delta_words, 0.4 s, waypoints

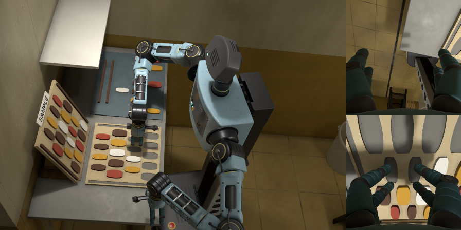R 2 1565 972, 0 100 -1, -2 -1 -100, 34, tips 19 -25 131, 19 25 131, -19 25 131, -19 -25 131. L 88 1457 587, 0 100 0, -20 0 98, 112, tips 19 66 131, 19 -66 131, -19 -66 131, -19 66 131. Base. Camera 1628, 9 81 58, 99 -11 0

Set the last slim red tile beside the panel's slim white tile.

R right 24 down 1 away 166 tipaway 0 close 1t500500500i500499500m500500500r500500500 L right 0 tipaway 0 B500500500
